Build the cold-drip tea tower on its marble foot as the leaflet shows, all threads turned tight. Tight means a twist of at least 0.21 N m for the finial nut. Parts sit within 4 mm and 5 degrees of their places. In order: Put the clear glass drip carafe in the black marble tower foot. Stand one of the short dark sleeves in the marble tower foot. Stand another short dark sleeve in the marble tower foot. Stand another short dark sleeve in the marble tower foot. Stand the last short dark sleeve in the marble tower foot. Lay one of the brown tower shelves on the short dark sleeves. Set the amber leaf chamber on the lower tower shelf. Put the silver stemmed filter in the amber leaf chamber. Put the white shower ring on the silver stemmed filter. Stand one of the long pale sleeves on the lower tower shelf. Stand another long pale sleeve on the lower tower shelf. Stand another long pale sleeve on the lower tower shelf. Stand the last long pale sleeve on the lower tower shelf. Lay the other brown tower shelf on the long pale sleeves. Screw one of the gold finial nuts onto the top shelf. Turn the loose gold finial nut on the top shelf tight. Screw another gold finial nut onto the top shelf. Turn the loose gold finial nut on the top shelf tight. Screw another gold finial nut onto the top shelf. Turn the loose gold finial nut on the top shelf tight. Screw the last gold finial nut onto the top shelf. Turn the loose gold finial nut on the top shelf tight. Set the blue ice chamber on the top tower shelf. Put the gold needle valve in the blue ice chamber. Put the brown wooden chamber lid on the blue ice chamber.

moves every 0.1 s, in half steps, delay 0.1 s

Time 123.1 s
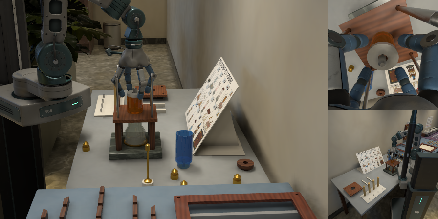C521 R476626634500600500589500545076t500453657i547500657m500547657r453500657e416525613

R499432498
R500418500
R500416500
R500420500
R502430499
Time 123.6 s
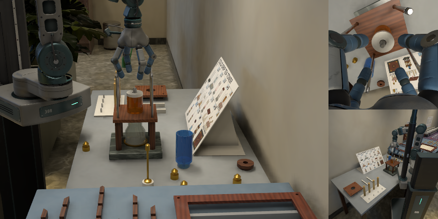C521 R476607634501600500589499545075t500453658i547500657m500547657r453500657e409525611

R500442500
R501456502
R500470500
hold
hold
